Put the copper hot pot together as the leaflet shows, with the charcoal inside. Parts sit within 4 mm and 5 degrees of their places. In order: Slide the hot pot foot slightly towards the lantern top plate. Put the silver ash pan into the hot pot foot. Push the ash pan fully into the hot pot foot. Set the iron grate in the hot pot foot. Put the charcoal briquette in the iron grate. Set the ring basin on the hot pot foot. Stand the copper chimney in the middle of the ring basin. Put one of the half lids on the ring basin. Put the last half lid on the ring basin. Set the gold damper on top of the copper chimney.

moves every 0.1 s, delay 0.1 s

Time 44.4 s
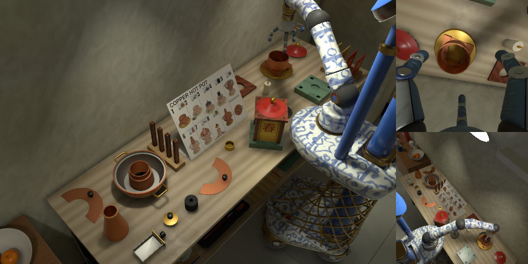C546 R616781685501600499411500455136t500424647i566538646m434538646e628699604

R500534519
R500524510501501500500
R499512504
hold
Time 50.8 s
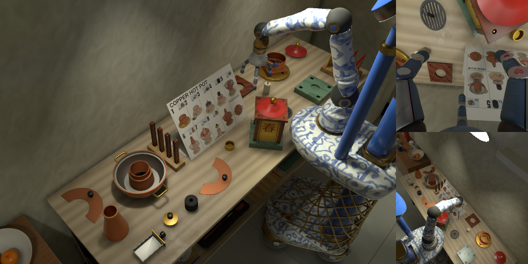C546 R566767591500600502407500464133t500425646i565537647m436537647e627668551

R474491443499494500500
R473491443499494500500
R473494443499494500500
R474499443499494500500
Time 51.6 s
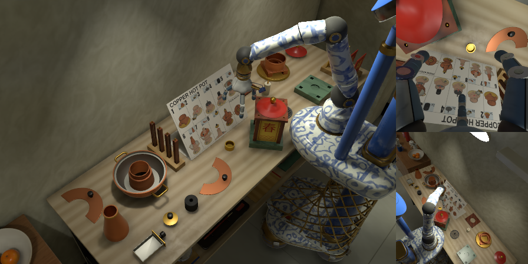C546 R543766543500600501415500448133t500425646i565537647m436537647e620670539

R483510463500496501500
R489506476499497501500
R495503489
R498501497
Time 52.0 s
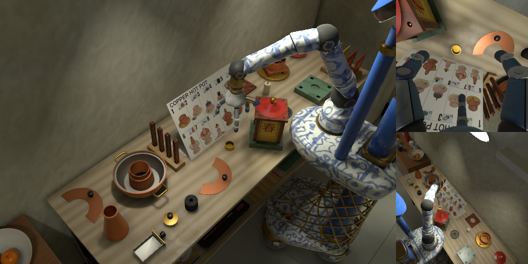C546 R536770529500600501418500443133t500425646i565537647m436537647e612674534

hold
hold
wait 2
B494503500
B484508500
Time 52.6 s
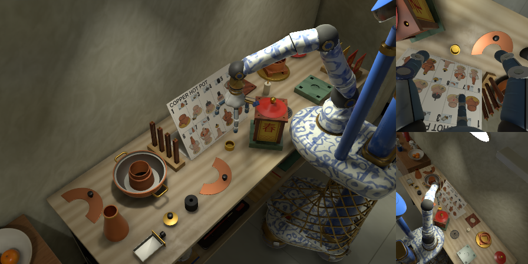C546 R536770529499600500418499443133t500425646i565537647m436537647e612675534

R501499498 B474513499
B469515499
B468515500
B472514500
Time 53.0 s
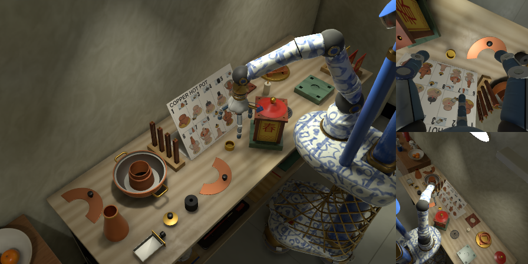C546 R540770519499600500417499444133t500425646i565537647m436537647e615675524

B481510500
hold
B499504500
B501509499
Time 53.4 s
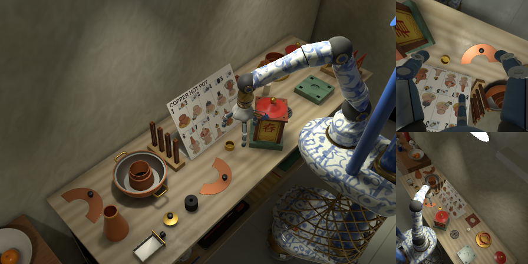C546 R543770509499600501417500444133t500425646i565537647m436537647e618675515

B500517499
B500525500
B500531500
B500536500
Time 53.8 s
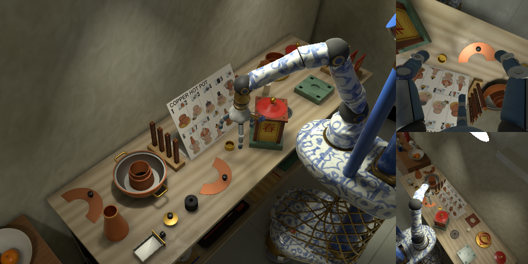C546 R538770506499600500417499444133t500425646i565537647m436537647e613675510

B500540500
B500544500
B500547500
B500548500
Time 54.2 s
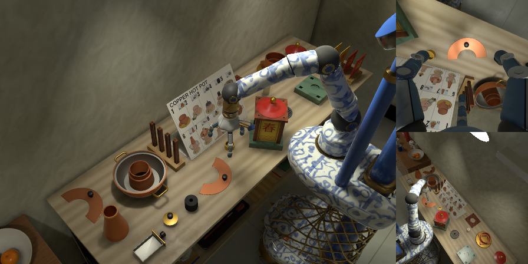C546 R526770494499600500417499444133t500425646i565537647m436537647e602675499

B500547500
B500546500
B500545500
B500542500
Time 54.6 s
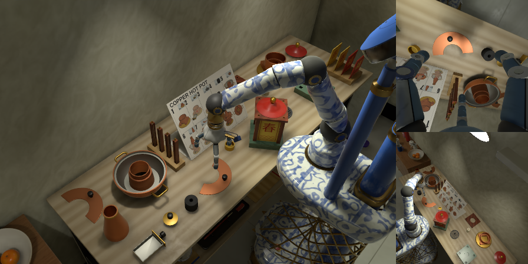C546 R512770480499600500417499444133t500425646i565537647m436537647e587675485

B500538499
B500531499
B500525500
B500518500
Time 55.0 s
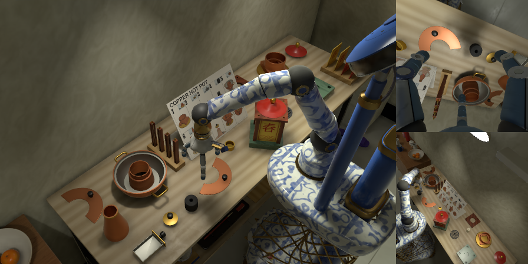C546 R500770469499600500417500444133t500425646i565537647m436537647e576675473

B500512500
B501505500
B507504500
B517508500
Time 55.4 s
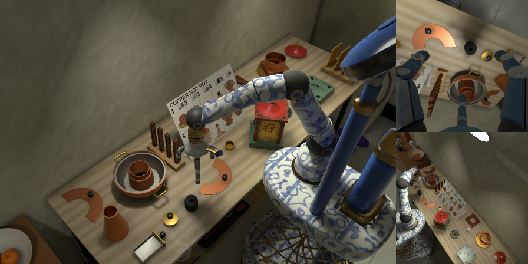C546 R497770465499600500417500444133t500425646i565537647m436537647e572675469

B526513500
B528514501
B523512501
B512506500
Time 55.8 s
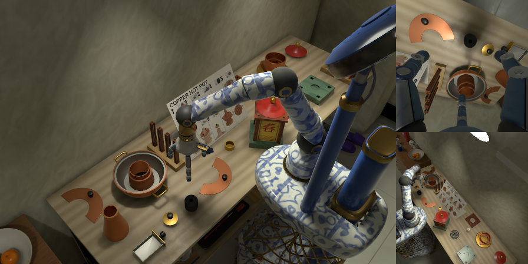C546 R487770468499600500417500444133t500425646i565537647m436537647e562675473

hold
hold
hold
hold
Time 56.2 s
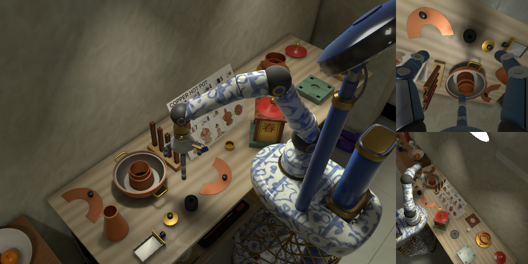C546 R484770469499600500417499444133t500425646i565537647m436537647e559675474

hold
hold
R496505492500499500500t500505500i496498500m503498500
R492512483500498500500t500511500i491495500m508495500
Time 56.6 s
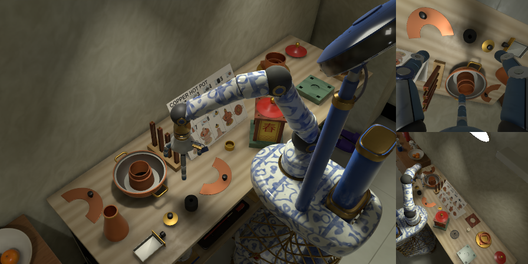C546 R484770469499600500417499444133t500425646i565537647m436537647e559675474

R486521470500497500500t500512500i490494500m510494500
R482527461500496500500i490494500m510494500
R479533454500495500500t500505500i491495500m510495500
R478535451500495500500t500504500i496498500m504498500
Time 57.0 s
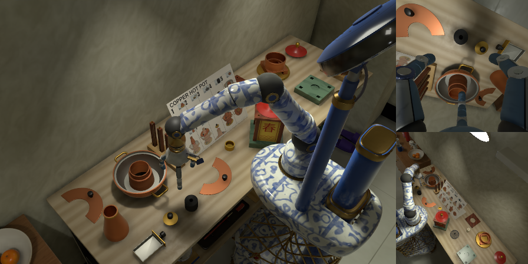C546 R478778458500600500420500440110t500437646i554531647m446531647e552680469

R477535450499495501500t500505500i496498500m504498500
R477534450499495501500t500498501i495497500m504497500
R477534450499495501500t500508500i482490498m518489498
R478536451499495501500t500502500i499500500m500499500
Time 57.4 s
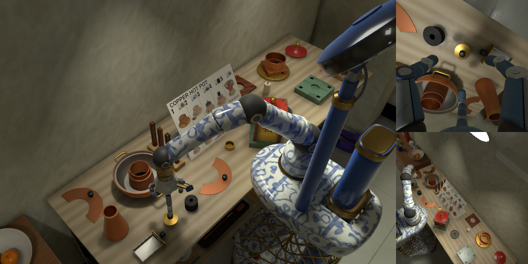C546 R469792438500600500424500435097t500441647i548528647m452528647e539694459

R481538456500495501500t500508500i496498500m504498500
R483538465500496501500t500499500i508505501m492505501
R489533478i506503500m495503500
R494524489499499501500
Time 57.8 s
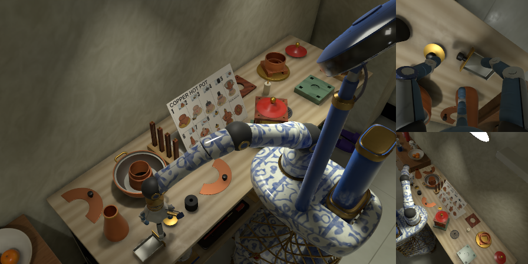C546 R460808419500600501429501430085t500447647i542525647m457525647e529715449

R498512496
hold
R500500500
hold
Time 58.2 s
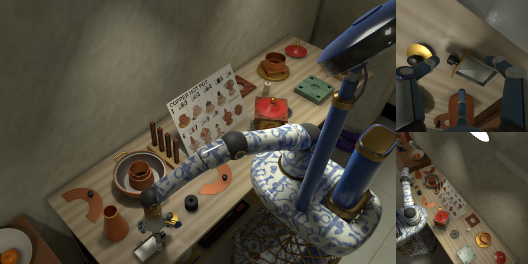C546 R459815416500600500430500429094t500445647i548527647m453527647e528721447

R500501501t500503500i497499500m502499500
R500507502t500505500i496498500m504498500
R499514503i496497500
R499519502t500504500i496497500m504498500
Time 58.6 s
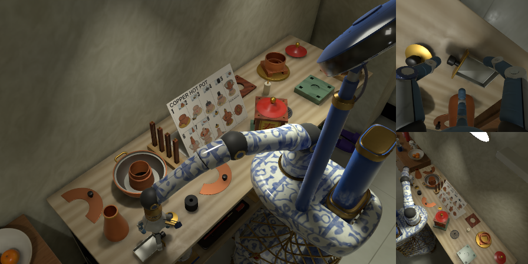C546 R459817417500600500430500429088t500448647i545526647m455526647e527721448

R500520501499500501500t500504500i496497500m504498500
R500517500t500504500i495498500m504497500
R500513500t500505500i495498500m504497500
R500507500t500505500i496498500m504497500
